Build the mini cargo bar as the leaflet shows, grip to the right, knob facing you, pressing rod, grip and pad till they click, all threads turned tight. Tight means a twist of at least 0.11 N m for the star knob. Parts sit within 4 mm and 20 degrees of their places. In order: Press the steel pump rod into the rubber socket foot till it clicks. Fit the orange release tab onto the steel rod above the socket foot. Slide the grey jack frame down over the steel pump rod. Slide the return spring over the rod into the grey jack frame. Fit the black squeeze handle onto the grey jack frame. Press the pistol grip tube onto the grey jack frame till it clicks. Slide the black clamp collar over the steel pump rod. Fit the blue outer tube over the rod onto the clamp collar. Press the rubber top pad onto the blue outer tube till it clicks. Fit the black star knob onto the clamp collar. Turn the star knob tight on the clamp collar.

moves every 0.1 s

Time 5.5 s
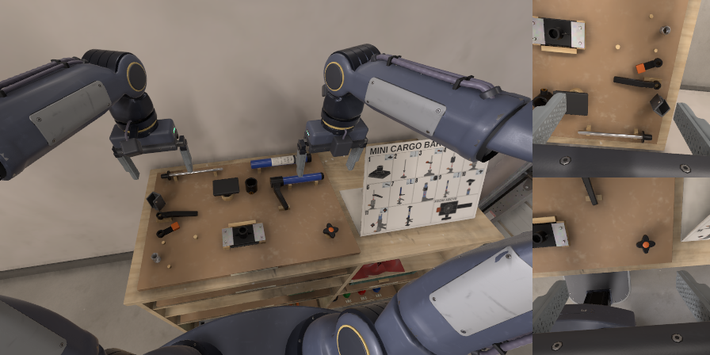C550 R535603342500600500599500516110e573536274 L441604342500600500401500483110e425536265

hold
hold
hold
L498512512503490502460
L497524525507480504460
L496531532508475506460
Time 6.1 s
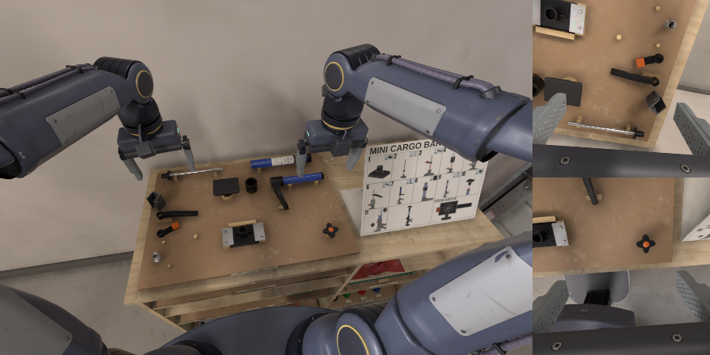C550 R535603343500600500599500517110e573536274 L441609347497600504405498468110e427537269

L496533534509473506500
L496534535510473506500
L495534536511472507460
L494534536511472507460
L494533535510473506460
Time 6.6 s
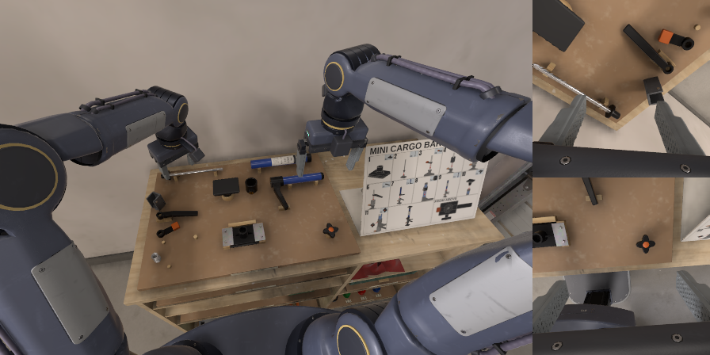C550 R535603343500600500599500516110e573536274 L438628367479597515434498425063e437542286

L495533534510472506462
L495534535510471506500
L495534535510472507500
L494533533510473507500
L494533532510473506500
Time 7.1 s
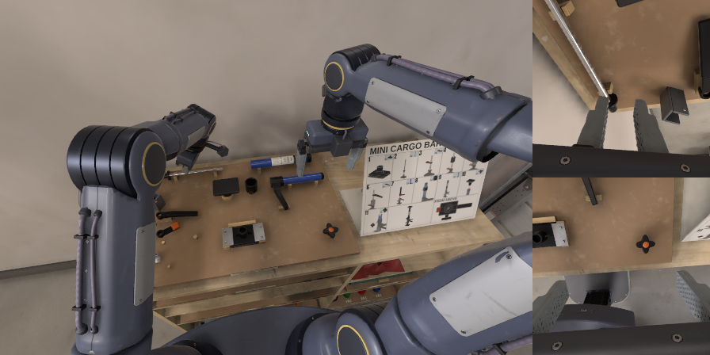C550 R535603342500600500599500516110e573536274 L435647386459590515482508402025e454559307

L495531530510474506500
L496526525508478505500
L497519519506484504500
L498511510504491502500
hold
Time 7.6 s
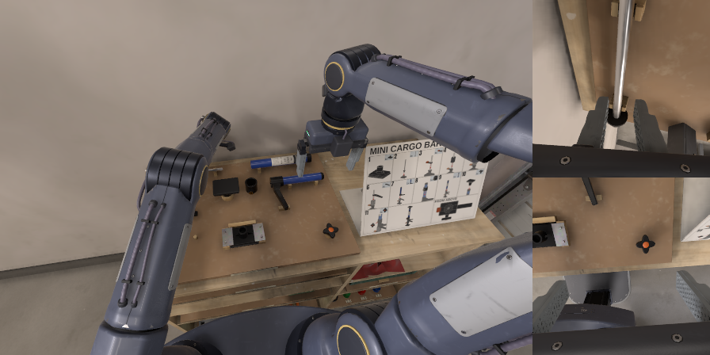C550 R535603342500600500599500517110e573536274 L433660398448585509516520403025e461582319

hold
hold
hold
L499499499
L499498499
hold
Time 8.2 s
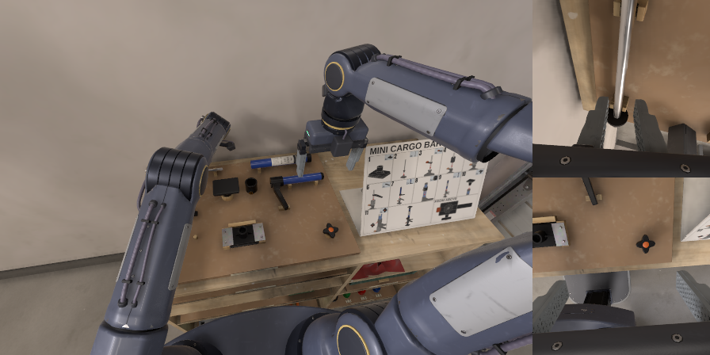C550 R535603342500600500599500517110e573536274 L433659399448585510516521403025e461581320

hold
hold
L494508500
L488517502
L486520502
L488517501
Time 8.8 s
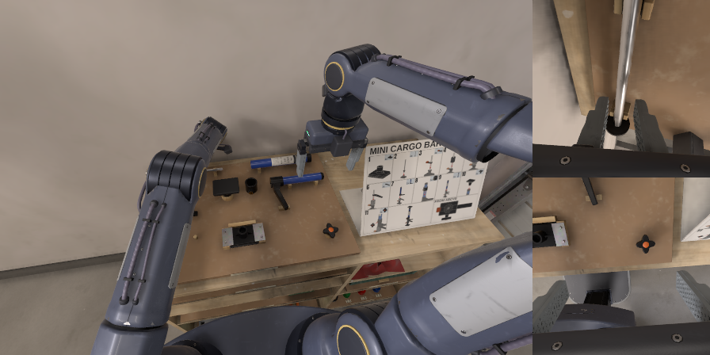C550 R535603342500600500599500517110e573536274 L429665400448585509516520403025e459585321

L490515501
L491513501
L494508500
hold
hold
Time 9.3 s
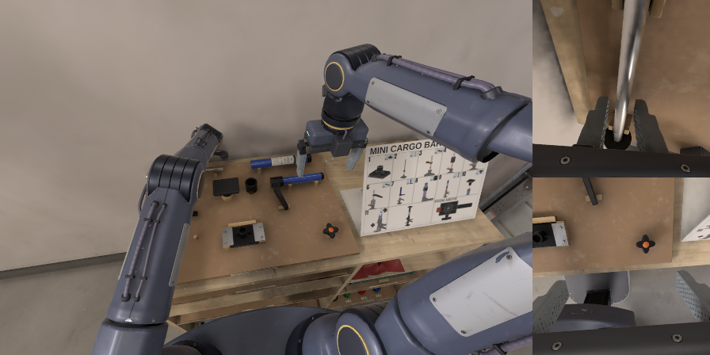C550 R535603342500600500599500517110e573536274 L426671400448585509516520403025e457589323

L500498499501500501475
L500499499
L500499499500500500500
hold
hold
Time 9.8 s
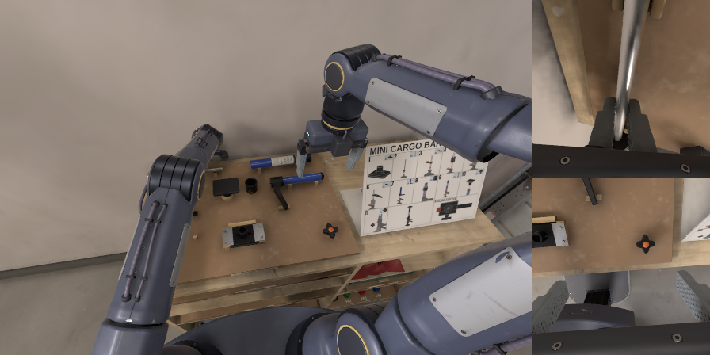C550 R535603342500600500599500517110e573536274 L426671400447585510516521404011e458589323

hold
hold
hold
L502482496500500498500
L506466491501500494500
L518462479502501484500
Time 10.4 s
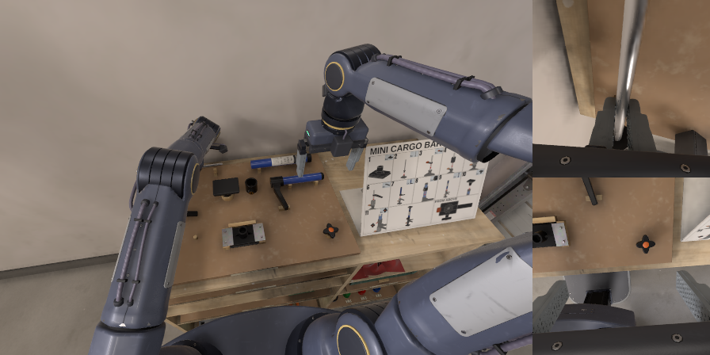C550 R535603342500600500599500517110e573536274 L428662397454588511517521404011e457582320

L530468466502503474500
L537471460502504470500
L541473459502504468500
L544475459501503468500
L545476459501503468500
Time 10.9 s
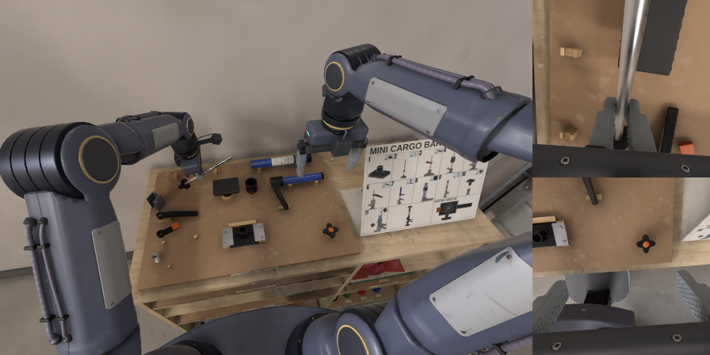C550 R535603342500600500599500517110e573536274 L450648377510598516520514403011e439553301

L547476458501503468500
L547477459501504468500
L546480462500504468500
L542483467500503469500e462506487
L534488475499503474500
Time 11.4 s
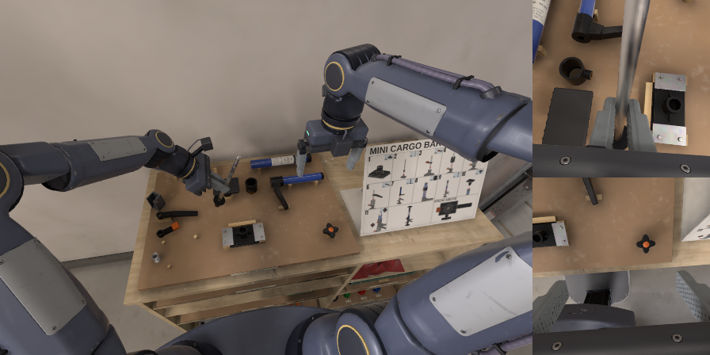C550 R535603343500600500599500517110e573536274 L474638357562577515519503402011e418548287

L525492482499502480500
L515496490500501488500
hold
hold
hold
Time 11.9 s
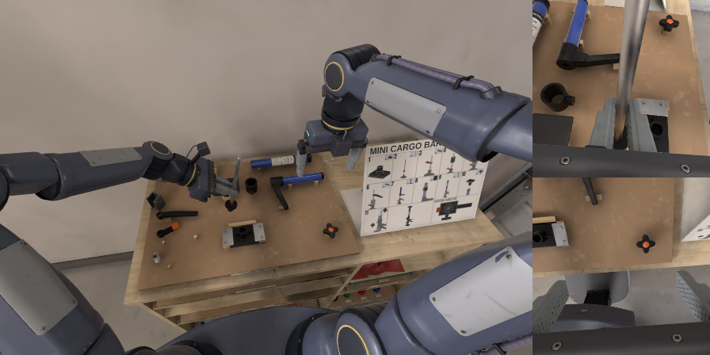C550 R535603342500600500599500517110e573536274 L479636354573567514518500402011e412551287

L504501488501500496500
L508502476501500492500
L508503471501500490500
L509503472502501489500
L508502476502501491500
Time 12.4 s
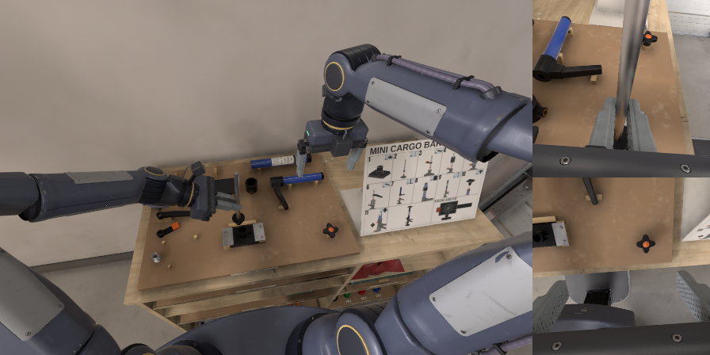C550 R535603342500600500599500517110e573536274 L483638341583554515518500402011e405553283

L506502481501500493500
L503503489
L501505495
L500506499
L500506499
